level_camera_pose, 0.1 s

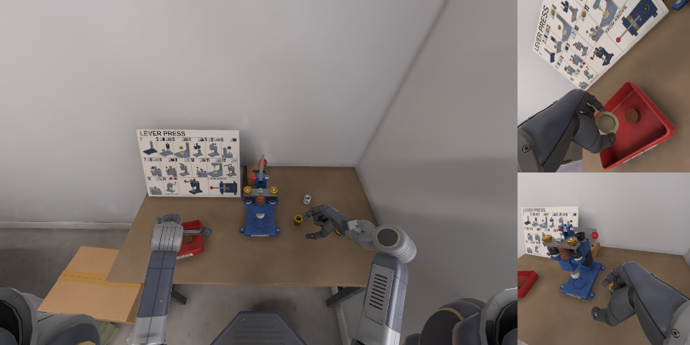R 156 580 284, -64 77 0, 1 1 100, 29, tips 15 16 124, 15 77 126, 6 43 74, -10 40 66, -21 39 60. L -302 682 300, -29 96 -7, 25 0 -97, 27, tips 16 -19 124, 16 -76 125, 6 -45 63, -10 -43 56, -22 -42 51. Base. Head 0 49. Camera 752, 0 75 66, 100 0 0
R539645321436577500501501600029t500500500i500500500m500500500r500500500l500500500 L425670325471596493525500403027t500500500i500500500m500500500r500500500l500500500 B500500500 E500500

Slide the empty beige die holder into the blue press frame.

Rr499500500l501500500 L425667325487599497525500403012t502474493i502526493m500501500r500501500l501500500
